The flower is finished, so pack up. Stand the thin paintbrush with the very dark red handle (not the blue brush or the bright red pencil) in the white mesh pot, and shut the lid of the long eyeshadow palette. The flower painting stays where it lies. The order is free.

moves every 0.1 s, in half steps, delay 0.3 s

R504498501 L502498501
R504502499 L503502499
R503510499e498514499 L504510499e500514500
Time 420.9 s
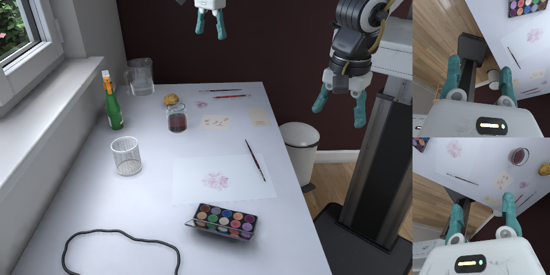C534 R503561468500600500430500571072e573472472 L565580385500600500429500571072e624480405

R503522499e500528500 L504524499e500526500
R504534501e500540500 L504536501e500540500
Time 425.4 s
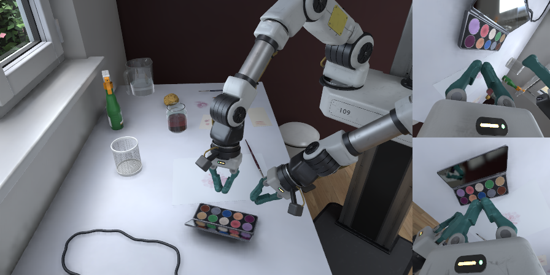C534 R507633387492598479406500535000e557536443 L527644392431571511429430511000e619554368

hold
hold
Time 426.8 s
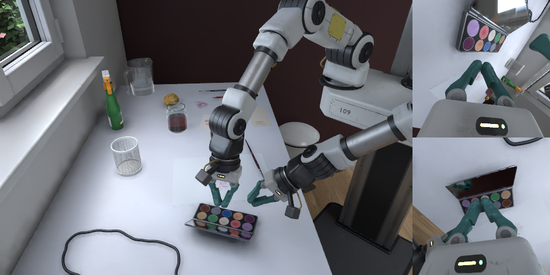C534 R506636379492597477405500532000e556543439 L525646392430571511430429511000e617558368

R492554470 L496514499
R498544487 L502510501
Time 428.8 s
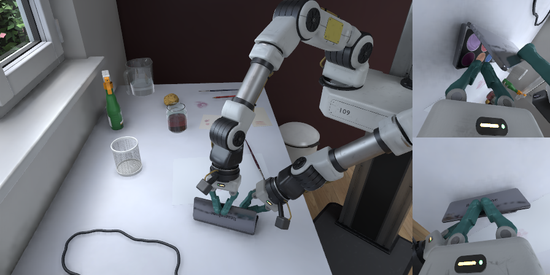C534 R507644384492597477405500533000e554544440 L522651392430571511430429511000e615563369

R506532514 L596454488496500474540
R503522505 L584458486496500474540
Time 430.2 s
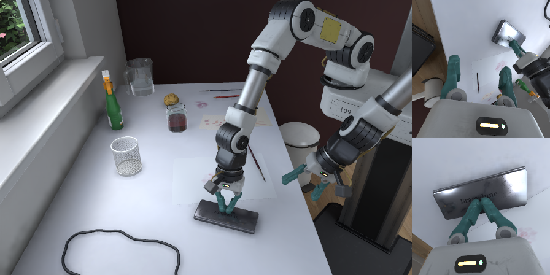C534 R510654392492597477405500533000e551546442 L554634390450586508415450514072e626526386

R531448556516484497509
R541468578518480495500
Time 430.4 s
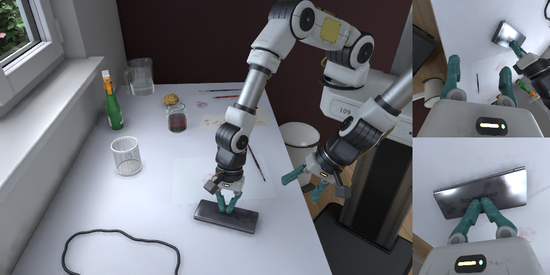C534 R510653392492597478405500532000e552545443 L554634390451587508415450514072e626526387

R547488592520478496519
R547496597520478496500
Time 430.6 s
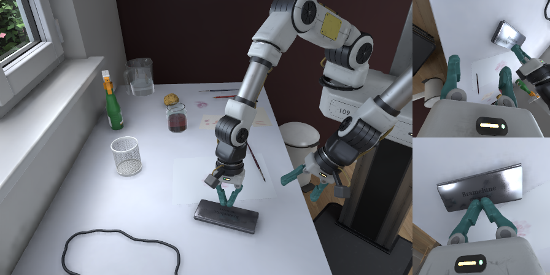C534 R511648395494598480404500529000e553540445 L553634390451587508414450514072e626526387

R549498597522476496527
R549498597521476498500
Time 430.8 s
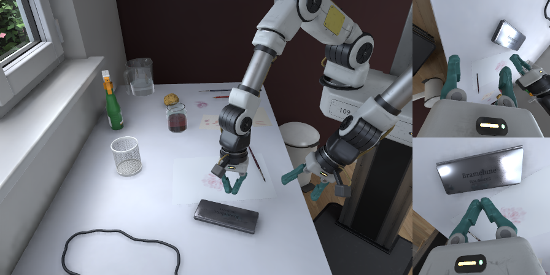C534 R515644403496599486402500522000e556535447 L554634390450587508415450514072e626526387

R549500597521478498510
R549502597521478498500
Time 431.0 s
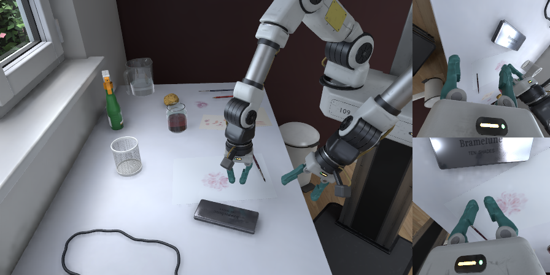C534 R520644412498600492401500514019e558531450 L554634390451587508415450514072e626526387

R545508592521478500500
R539518581519480500500
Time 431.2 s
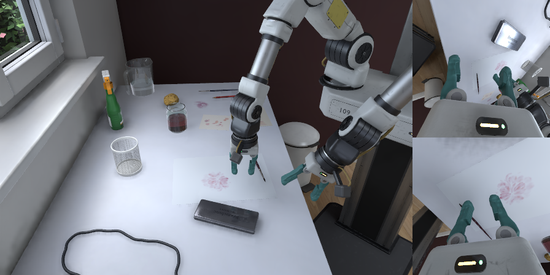C534 R525644422499600499400499506029e560528452 L554634390451587508415450514072e626526387

R534524567516484501500
R527526555514488502500
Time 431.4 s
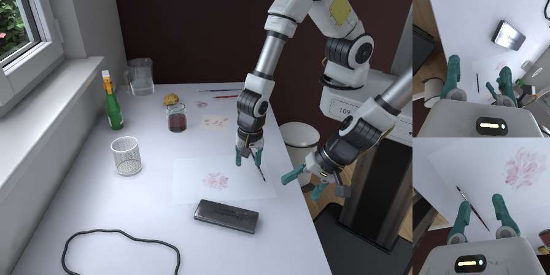C534 R529644432500600506400500498040e562525453 L554634390451587508415450514072e626526387

R520518536510490501500
R509508518
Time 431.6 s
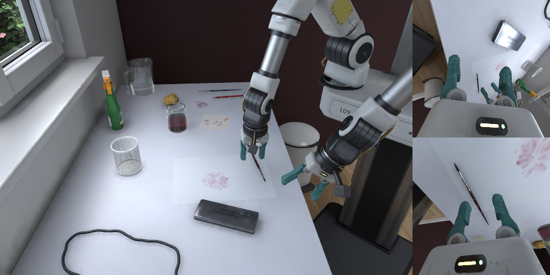C534 R533646440499599512400500491040e564524453 L554634390451587508415450514072e626526387

R503500505
R502498501
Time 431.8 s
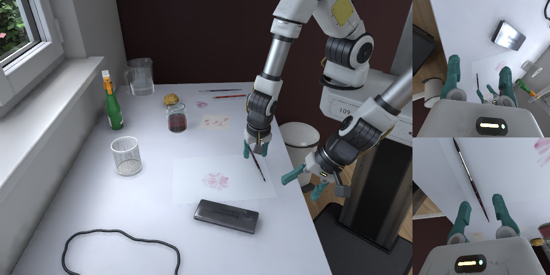C534 R536649446497599517401500486040e564525451 L554634390451587508415450514072e626526387

hold
hold
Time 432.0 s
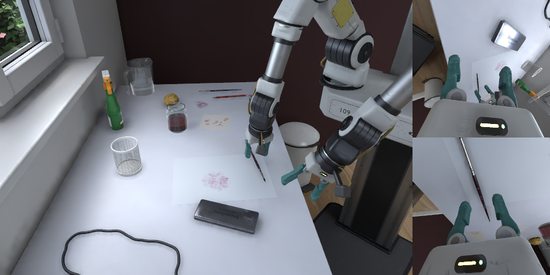C534 R537650448497598519401500484040e564525450 L554634390451587508415450514072e626526387

R502514501500500500472
R500528500
R500534500500502500500
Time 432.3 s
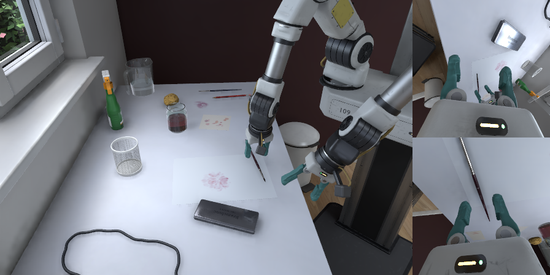C534 R537650448497598519401500484040e564525450 L554634390451587508415450514072e626526387

R502526501
R504518501
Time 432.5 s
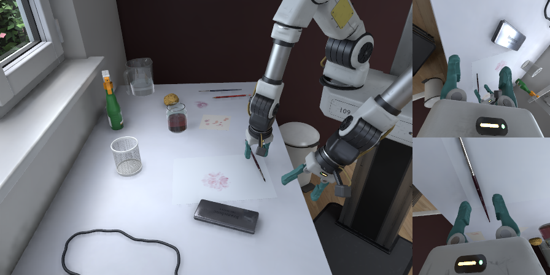C534 R537652448497598519401500484040e563526450 L554634390450587508415450514072e626526387

R503510499
R503506499
